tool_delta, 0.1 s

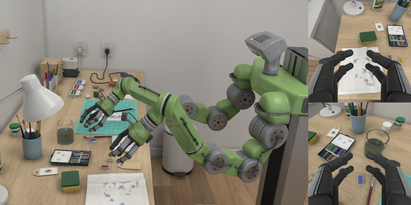R -266 716 1502, -66 63 -41, -53 0 85, 30, tips 18 -23 146, 18 23 147, -18 23 147, -18 -23 147. L -100 645 1130, -67 74 -3, -5 0 100, 30, tips 18 23 146, 18 -23 146, -18 -23 146, -18 23 146. Camera 811, 2 37 93, 100 -5 0

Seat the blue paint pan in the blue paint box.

R491500507500500500501t500499500i500501500m500501500r500499500 L492500509500500500501t500500500i500500500m500500500r500500500
